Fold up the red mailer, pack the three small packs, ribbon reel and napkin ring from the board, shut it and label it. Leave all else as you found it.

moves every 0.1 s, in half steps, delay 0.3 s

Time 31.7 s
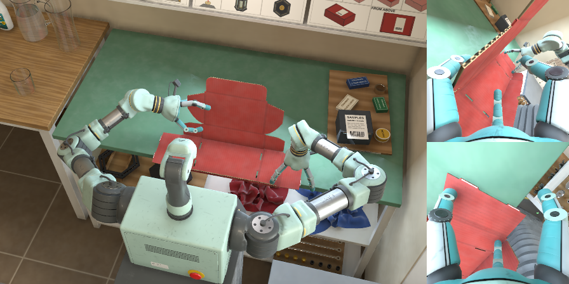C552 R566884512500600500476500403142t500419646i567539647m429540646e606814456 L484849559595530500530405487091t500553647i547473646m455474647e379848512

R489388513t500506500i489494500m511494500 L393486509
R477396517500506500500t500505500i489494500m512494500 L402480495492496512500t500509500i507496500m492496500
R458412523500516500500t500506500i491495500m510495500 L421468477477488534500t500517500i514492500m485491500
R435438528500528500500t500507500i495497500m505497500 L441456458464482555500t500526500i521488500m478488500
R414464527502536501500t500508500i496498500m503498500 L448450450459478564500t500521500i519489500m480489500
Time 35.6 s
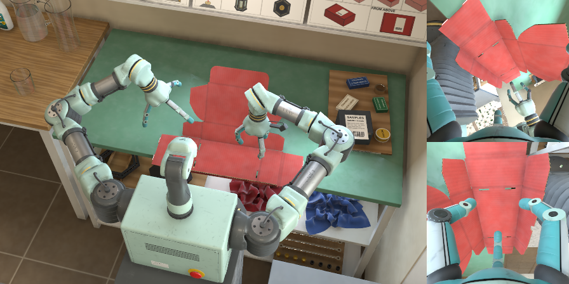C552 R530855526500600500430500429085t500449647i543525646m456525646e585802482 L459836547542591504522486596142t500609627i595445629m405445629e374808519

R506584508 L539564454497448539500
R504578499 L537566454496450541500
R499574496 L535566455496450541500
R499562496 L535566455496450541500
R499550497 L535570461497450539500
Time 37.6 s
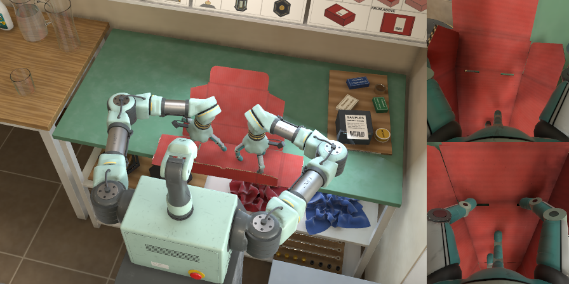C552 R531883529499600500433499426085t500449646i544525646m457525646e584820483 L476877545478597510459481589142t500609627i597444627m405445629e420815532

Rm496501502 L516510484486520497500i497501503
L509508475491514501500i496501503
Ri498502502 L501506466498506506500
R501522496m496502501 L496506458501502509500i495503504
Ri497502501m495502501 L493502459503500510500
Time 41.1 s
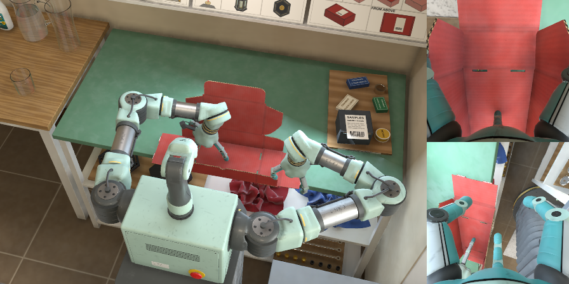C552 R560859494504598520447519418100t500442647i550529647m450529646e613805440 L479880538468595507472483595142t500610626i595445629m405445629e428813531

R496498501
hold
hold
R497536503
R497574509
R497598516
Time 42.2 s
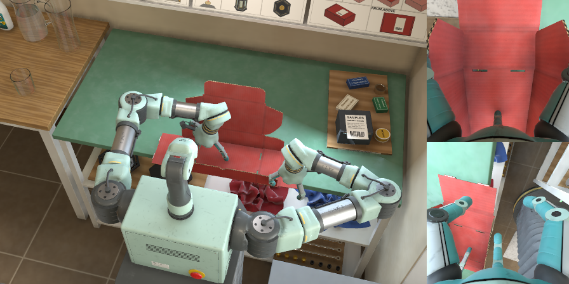C552 R560876498504598519446519418100t500442646i550529647m450529646e612815444 L478880538468595507472483595142t500609627i595445629m405445629e428813531

R460492571475522506500
R440488555472526501500 Lm500502501
R424490537480520497500m498498500 Li499501501
R413494518488512498500 Li499501501
R413500495m498499501
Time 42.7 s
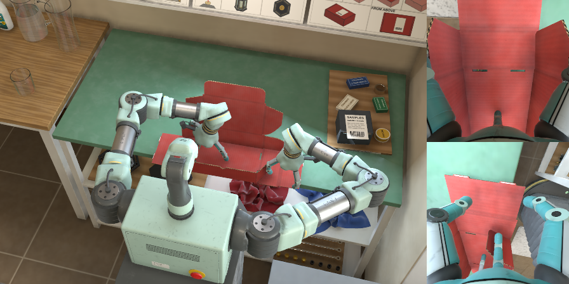C552 R556879514498600507438505422099t500442646i550529647m451530646e603816461 L479880538468595507472483595142t500609627i596444628m405445629e428813531

R416502475
R431502461
R447502458m499501500e483504517
R470502470m500502500 Lm502502502
R493500491 Lt500499501
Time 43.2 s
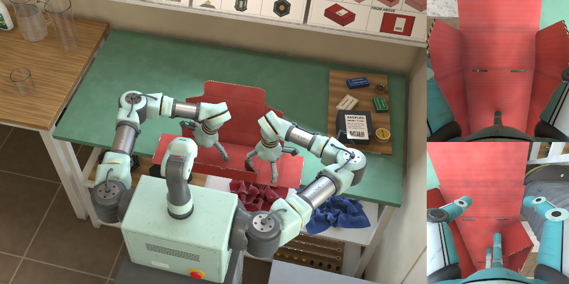C552 R537878515500600500432500427100t500442647i550529647m449527647e594818474 L478880538468594507473483595142t500609627i595445629m404445628e428813531

R533496522m500502499
R569492545
R599490537
R612492514
R618494497m501500500 Lt500499500
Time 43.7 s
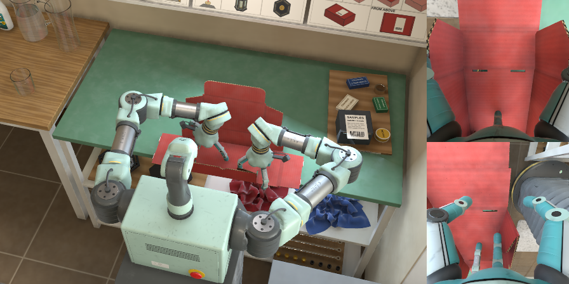C552 R536879513500600500432500427100t500442647i550529647m449529647e595816473 L478880538468594507473483595142t500609627i595445629m404445628e428813531

R618494497
R618490514501500498500
R610488536
R593484568 Lm501501501
R570484592
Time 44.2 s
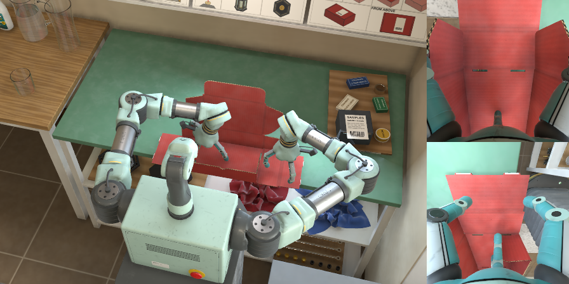C552 R562878517499600500432500427100t500442647i550529647m450529646e605813459 L478880538468594507472483595142t500608627i595445629m405445629e428813531

R543488602 Lt500501500
R519496598 Li500499500
R489506579
R465514558
R448520522
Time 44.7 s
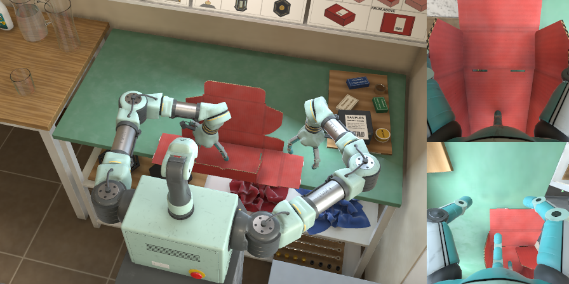C552 R580875534499600499432499427100t500442647i550529647m450529646e599810469 L478880538468595507472483595142t500609627i595445629m405445629e428813531

R443518493
R448510456 Li498502502
R455502434
R452494424500504500500
R444492430500506500500
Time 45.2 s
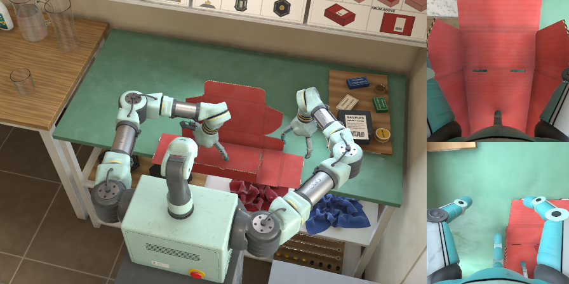C552 R572879542500600500432500427100t500442647i550529647m450529646e594813474 L478880538468595507473483595142t500610627i597444627m405445629e428813531

R430492446499512502500m500501500 Lt500499500i499501501
R420492462499516502500
R414496480498524499500
R411498499498526499500
R416500523500526500500
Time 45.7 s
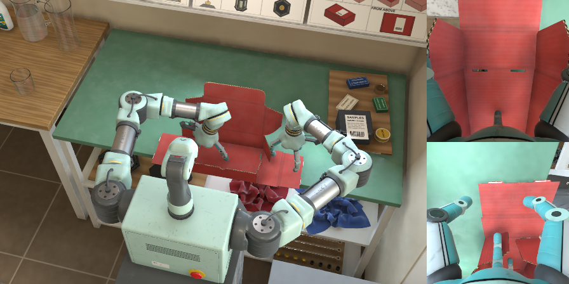C552 R559878528500600501428500431100t500442647i550529647m450528647e598814469 L478880538468595507472483595142t500609627i595445629m405445629e428813531

R427500540500524500500
R446502551500518500500m499501500 Lt500501500i499500500
R465502551
R484500535
R497498509 Li501499499
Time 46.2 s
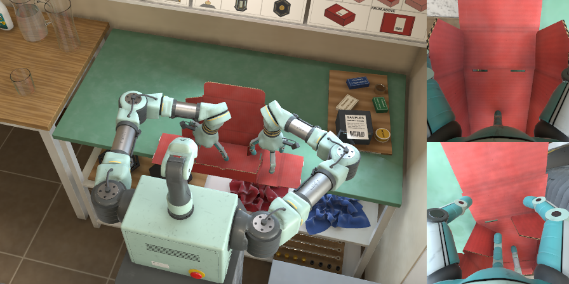C552 R541878531500600500416500446100t500442647i550529647m450529647e587816480 L478880538468595507472483595142t500608627i595445629m405445629e428813531

R521494469502492501500 Li502498498
R546492440502482501500
R572492438500470500500m499500500 Li502499498
R582494459500462500500m499499500
R582496489500458500500m500499500
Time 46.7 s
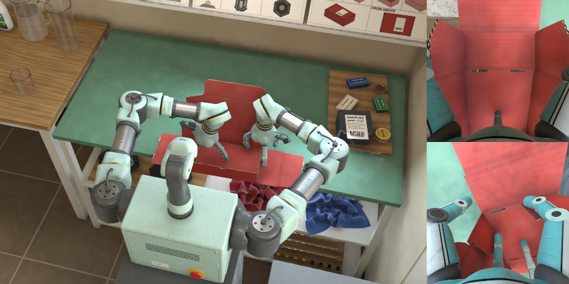C552 R540879533500600500416500446100t500442647i550529647m450530647e589816479 L478880538468594507473484595142t500610627i595445629m404445628e428813531

R576498506502456501500
R568498507510452501500 Lt500499501m500501501
R559496495518446502500
R554494485524444504500 Lt500498501
R549492481528444505500
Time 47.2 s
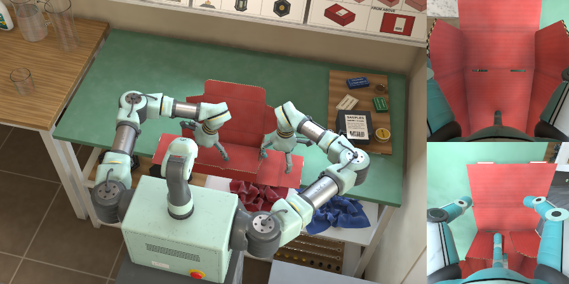C552 R558878528499600501437500423100t500442647i550529647m449529647e599813468 L478880538468594507473483595142t500610627i595445629m404445628e428813531

R545492482528444504500 Lm502502501
R538492482527448501500 Lt500499500i502499498
R524492487519464500500
hold
Lm500501500
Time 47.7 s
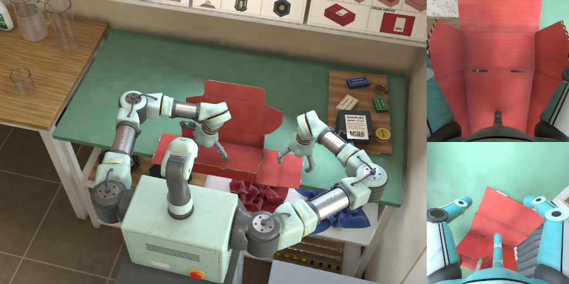C552 R570877525492598519476517404100t500442647i550529647m450529647e609814451 L478880538468594507473483595142t500608627i595445629m404445628e428813531

Lt500501500
hold
hold
R507496492511480498500 Li501500499m499501500
R516494484523462495500
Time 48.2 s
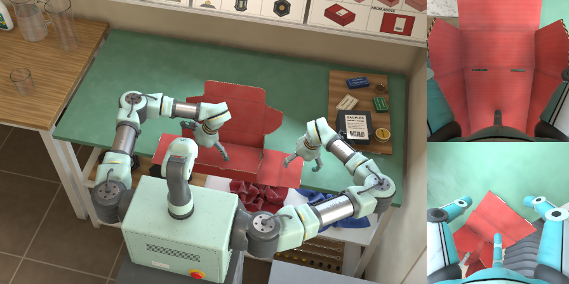C552 R572876524489596524487523403100t500442647i550529647m450529647e611814448 L479880538468595507473483595142t500608627i596445628m405445629e428813531

R521492478530450492500 Lm499500500
R517490474531448490500
R514490473531446490500 Li501500499m501501501
R512490470531446490500
R512490470533446490500
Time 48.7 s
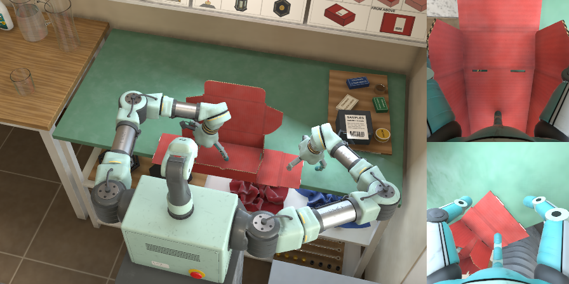C552 R575876522486593534510536407100t500442647i550529647m450529647e614815437 L478880538468594507473483595142t500609627i596445628m404445628e428813531

R509492467533448490500
R506500464532450488500
R499510461530454487500 Lm501501501
R493524459528460486500
R486532461525466488500
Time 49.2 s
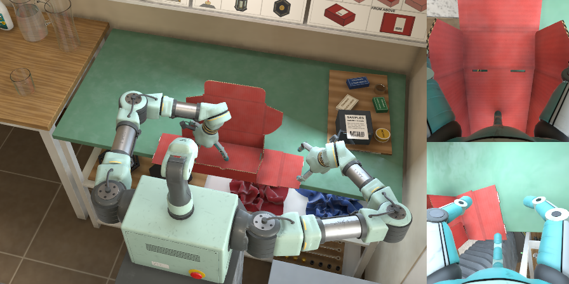C552 R578874516475584549549554432100t500442647i550529647m450529647e617816420 L478880538468594507472483595142t500609627i596445628m404445628e428813531

R477534475523474489500
R468528495518480491500
R461516520510488495500 Li501499499
R458506534 Lm501501501
R470500530
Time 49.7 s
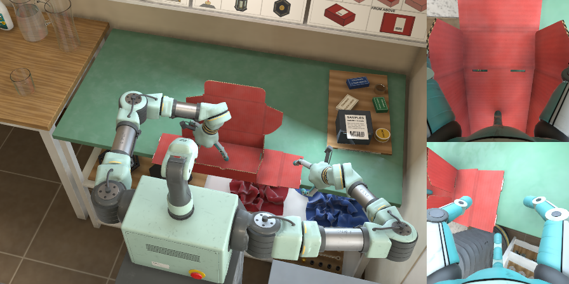C552 R575880508469575558570559461100t500442647i550529647m450529647e617817411 L478880538468594507472483595142t500609627i596445628m404445628e428813531

hold
Li499501501
hold
Lm501502501
Li499501501
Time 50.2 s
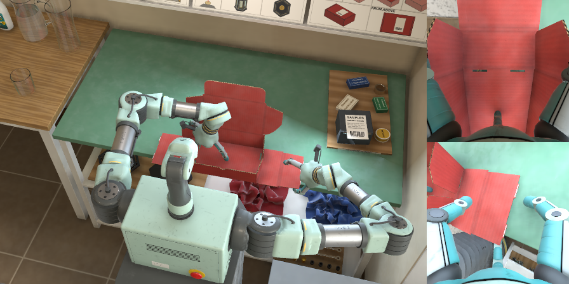C552 R569882514467574558573559465100t500442647i550529647m449529647e617820417 L478880538468595507472483595142t500609627i597444627m404444628e428813531

R498492499 Li499501501
R499466497497508503500 Lt500499500
R501436498495518509500
R498418499491530514500
R496418501488538517500
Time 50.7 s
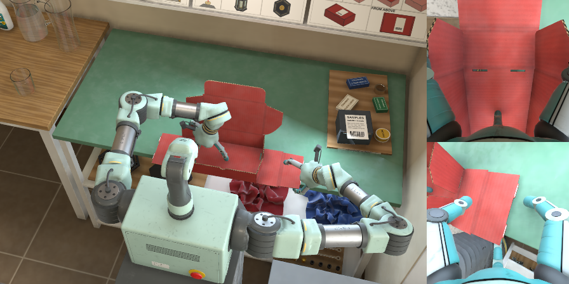C552 R569881513467574558572559465100t500442647i550529647m450529647e617819417 L479880538468595507472483595142t500609627i596445628m405445629e428813531

R491426501485544518500 Lm500501500
R489436502483548519500e500482523
R482448502480548521500e498484537
R477454505478548522500e500484542 Lt500501500
R475462504478548522500m501498500
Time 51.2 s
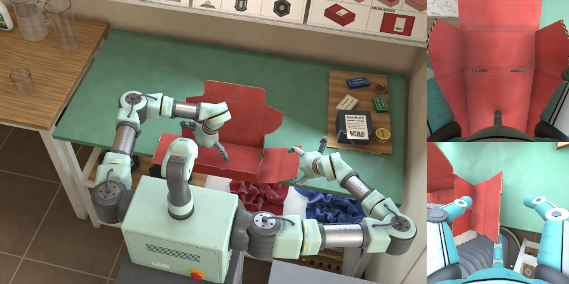C552 R569865513475576560552563443100t500442647i550529647m449530647e617815417 L479880538468595507472483595142t500608627i596445628m405445629e428813531

R471466503478548522500
R468472501476548519500
R461478501474548520500m501497500
R460482501472546520500 Lm499500500
R458486500472546520500
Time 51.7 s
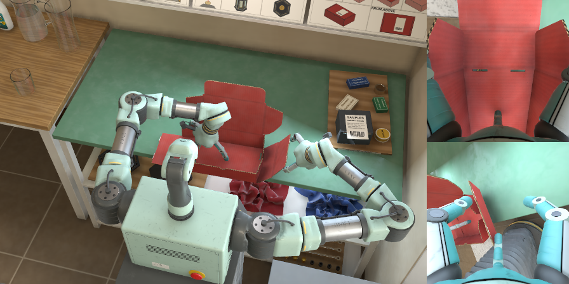C552 R565856514483582554515557419100t500442647i550529647m450530646e616812427 L479880538468595507472483595142t500610627i596445628m405445629e428813531

R456490499469544517500m499498500
R451494500467544516500 L496508499501500504500m501501501
R451496502463544515500 L497516497500504494500
R449500501465542515500 L497524497501506485500
R443506505475534512500m498500500 L497522497500506487500m501500500
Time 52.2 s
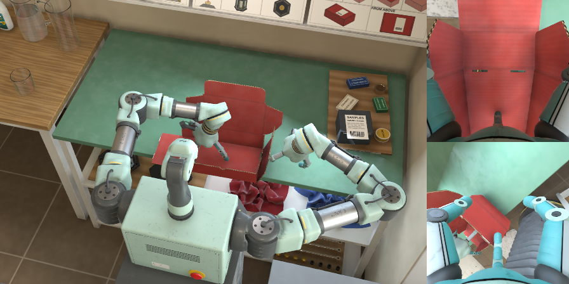C552 R556853514487591540476536410099t500442647i550529647m451528646e612809444 L478880538468594507472483595142t500610627i595445629m403444628e428813531

R437514510483528513500i499500500m501500500 L497516497t500499501
R439530517487522519500t500507500i492495500m509496500 Li499500501
R444544521488520528500t500515499i481489498m518490498
R453554524488518530500t500527496i468481493m530482493 Lt500498501m500498499
R462556525485518524500t500530494i465480489m532481489
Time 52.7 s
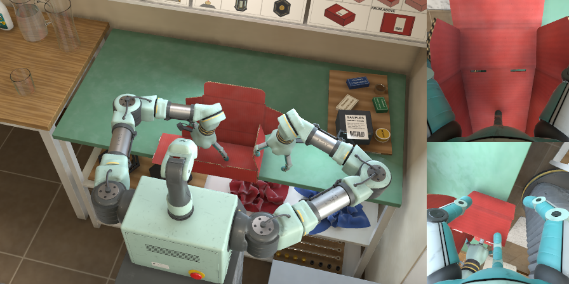C552 R543855514485596523448512416098t500442647i550529647m453527646e605810459 L479881538476597509474485595142t500610627i596445628m405446629e423816532

R472550524484518509500t500494501i509506502m486507503 Li497500502m499498498
R481544523483516494500t500490503i515509505m477513507 Lm499497498
R490536522485510482500t500483503i523513506m463521509
R495540520485504476500t500500501i514508505m477513504 Li497500502
R499544521488500473500t500499500i518510507m483509501 Lm499497498
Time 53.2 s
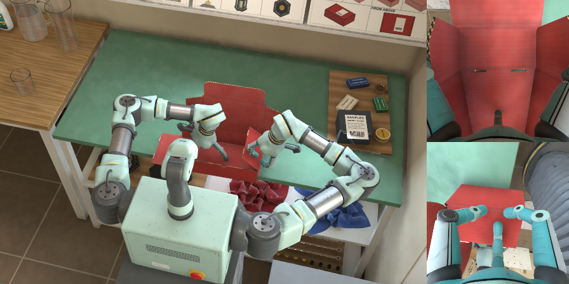C552 R534866520472595516435493424039t500464645i522513642m482511640e601820465 L479881538476597509474485595142t500609627i597445628m405446630e423816532

R499548521489500471500t500503500i514506508m497501500
R502550520492500474500i510502508m506496499
R503554516495500477500t500505500i506498508m507495499
R506558513497500484500i504496508m509494500 Li499499500m500497498
R509560512500500487500t500505500m510494500
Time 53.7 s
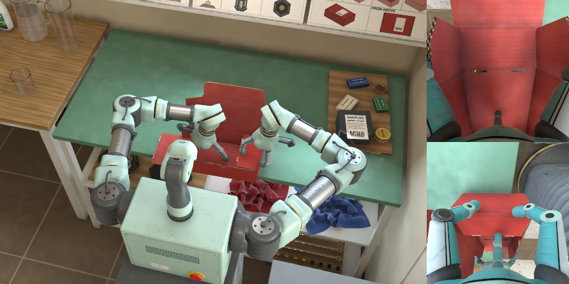C552 R534867523490599503432496427076t500457646i529522639m450529647e592813477 L478882538476597509474484595142t500609627i595445629m404445628e423817531

R509562510m510494500 Li500499500
R510564508t500505500i499492509m510494500 Lt500500501
R501502503500500500500t500501501i500494510m507496500 L501502503500500500500i501500499m499497498
R501500503500500500500t500495500i505495511m504498499
Ri508495510 Lt500499501
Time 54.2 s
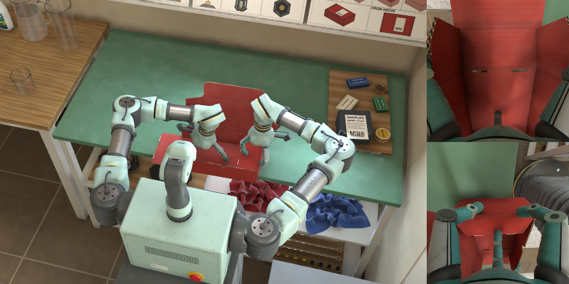C552 R535869524499600495432495427067t500463646i531527637m460523647e587811481 L478882538476597509474484595142t500609627i595444629m405445629e423817531

Ri508494506
Ri506495505 Lt500498501i501500499
Ri506494504m499499501 Li502500499m498501499
Ri506494503m498500501
Ri506494502 L500502500i502499499
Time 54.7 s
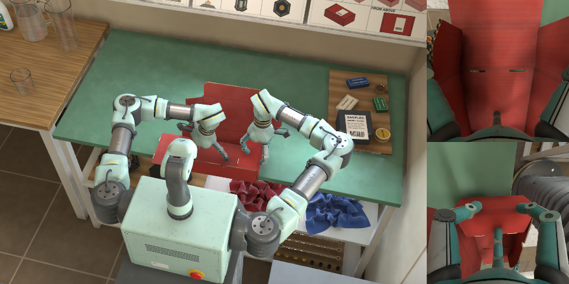C552 R534867525498600491431492428066t500458647i535524647m466520646e586808482 L479881539476597509474484595142t500610627i594445630m405443628e423816532

Rm497501501 Lm499501500
Ri505494502m497501501
Rt500502500m496502501
Rt500499500i507496501m494503501 Li497502503m501501501
R505520498 Li496502504m501502501
